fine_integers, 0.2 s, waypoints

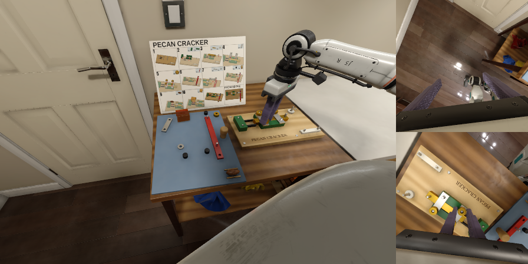R 390 -487 62, 0 0 -100, -17 99 0, 30. L 347 350 190, 0 0 -100, 33 -94 0, 128. Base. Head -29 46. Camera 140 -40 442, 61 -34 -72, -49 -87 0
39033,-48717,6204,-2654,31285,-57,2951,34667,34967,19021,30930,5324,67,12800,0,0,0,-5148,8013

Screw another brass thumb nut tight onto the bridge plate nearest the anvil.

38989,-48711,6153,-9833,29850,-19,2950,34661,34960,18991,30931,5323,66,12800,1,-2,-1,-5143,8012
